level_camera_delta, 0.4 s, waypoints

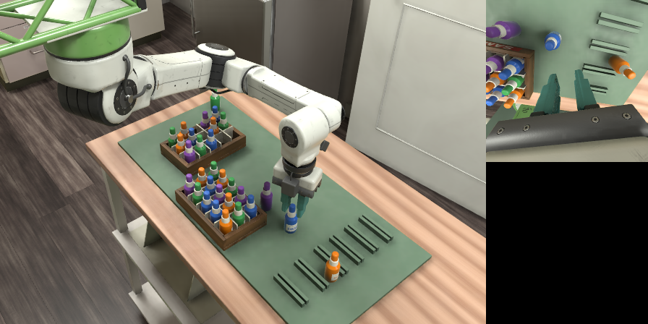R 117 843 775, -1 100 0, 87 1 -49, 26. Base. Camera 992, 0 67 74, 100 0 0

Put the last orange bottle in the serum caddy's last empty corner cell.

R583518413500515499500 B500500500
